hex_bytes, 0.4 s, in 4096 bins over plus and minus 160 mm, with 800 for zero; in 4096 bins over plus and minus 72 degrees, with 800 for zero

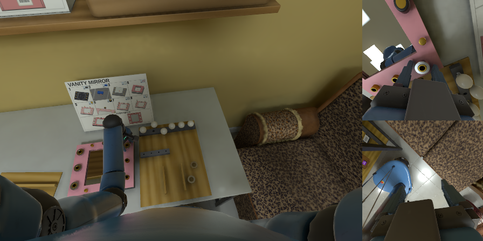R 510 767 -92, 0 100 0, 90 0 -44, 94. L -293 831 379, 0 100 0, 50 0 87, 50. Base. Camera 884, 0 84 54, 100 0 0

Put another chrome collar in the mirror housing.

8008008008008008000007578046518007FF7F96CF800800800
